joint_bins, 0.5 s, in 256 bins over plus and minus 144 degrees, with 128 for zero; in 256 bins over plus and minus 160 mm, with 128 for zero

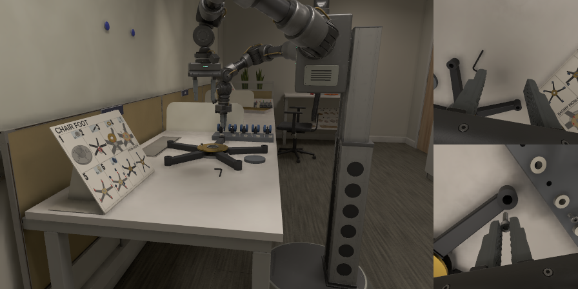R joints 90 45 -121 88 -60 1 -25, 528 -399 113, 0 0 -100, -38 -93 0, 12. L joints 122 40 -119 123 -71 16 107, 451 280 332, 0 0 -100, 89 46 0, 50. Torso joints 795. Base. Camera 142 1365 429, 23 -94 -24, -97 -23 0

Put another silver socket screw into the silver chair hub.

130 116 124 130 131 129 98 0 128 128 128 128 128 128 128 116 129 128 128 128
